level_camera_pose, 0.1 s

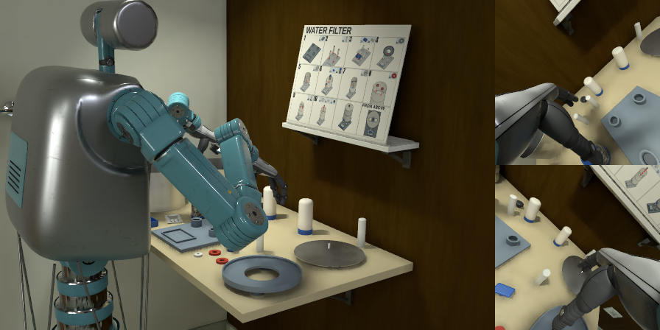R 42 455 1489, 0 100 0, 84 0 54, 96, tips 15 -12 123, 21 106 124, 4 106 125. L -112 428 1802, 0 100 0, -84 0 -54, 96, tips 15 12 123, 24 -105 124, 6 -106 125. Base. Camera 618, 0 23 97, 100 -1 0
R511614622500600500584500554096t500500500i500500500m500500500 L472607701500600500416500446096t500500500i500500500m500500500 B500500500

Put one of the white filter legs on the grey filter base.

R510614622 L474610703500600500413500450087t500490501i500512501m500510500
